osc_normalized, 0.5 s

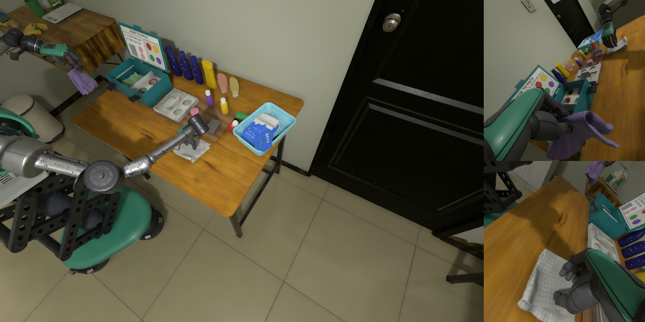R 460 -500 744, 1 0 -100, 19 98 0, 28, tips 15 26 124, 21 68 125, 4 68 126, -12 69 122, -28 70 109. L 500 105 923, 15 -22 -97, -55 80 -26, 0, tips 15 -38 126, 21 -53 126, 2 -50 125, -13 -47 122, -28 -49 110. Base. Camera 98 -1014 1528, 42 30 -86, 47 -88 -7

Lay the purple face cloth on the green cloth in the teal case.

[0.000, 0.000, 0.000, 0.000, 0.000, 0.000, 0.43, 0.000, 0.000, 0.000, 0.000, 0.000, 0.000, 0.000, 0.000, 0.000, 0.000, 0.000, 0.000, 0.000, 0.000, 0.000, 0.160, -0.120, 0.082, 0.093, 0.101, 0.353, 1.00, 0.000, 0.000, 0.000, 0.000, 0.000, 0.000, 0.000, 0.000, 0.000, 0.000, 0.000, 0.000, 0.000, 0.000, 0.000, 0.000, 0.000, 0.000]
